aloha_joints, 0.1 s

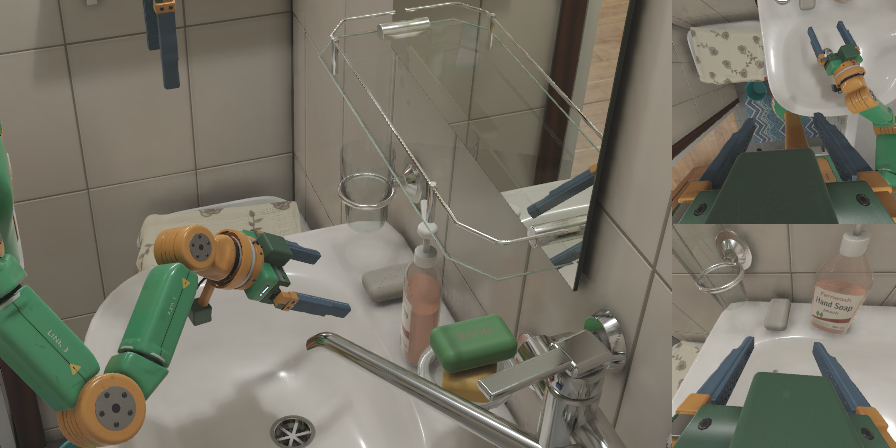R joints 28 32 -41 119 13 -71 52, 481 -95 76, 78 20 -59, 11 -98 -18, 80. L joints 155 -3 -133 52 -17 107 -141, 327 40 350, 0 0 -100, 0 -100 0, 80. Torso joints 815. Camera 147 -1090 1008, 26 74 -62, 95 -32 1
[2.704, -0.058, -2.326, 0.906, -0.294, 1.874, -2.453, 1.00, 0.493, 0.557, -0.721, 2.072, 0.222, -1.238, 0.902, 1.00, 0.815]

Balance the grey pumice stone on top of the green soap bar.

[2.704, -0.057, -2.326, 0.907, -0.293, 1.873, -2.453, 1.00, 0.480, 0.374, -0.834, 1.864, -0.127, -1.152, 0.964, 1.00, 0.815]
